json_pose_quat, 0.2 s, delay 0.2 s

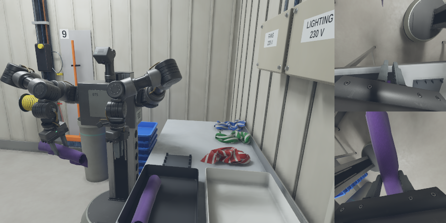R 476 -79 128, -25 7 -97, 92 -28 -26, 44. L 476 204 127, 0 0 -100, -96 29 0, 13. Base. Camera 1320 542 558, -96 -14 -25, -15 99 1
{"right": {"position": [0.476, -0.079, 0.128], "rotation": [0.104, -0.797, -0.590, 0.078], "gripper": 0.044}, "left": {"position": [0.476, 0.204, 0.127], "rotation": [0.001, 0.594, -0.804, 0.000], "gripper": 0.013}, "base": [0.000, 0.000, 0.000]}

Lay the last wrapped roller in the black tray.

{"right": {"position": [0.475, -0.079, 0.129], "gripper": 0.038}, "left": {"rotation": [0.000, 0.594, -0.804, -0.001]}, "base": [0.004, 0.000, 0.000]}
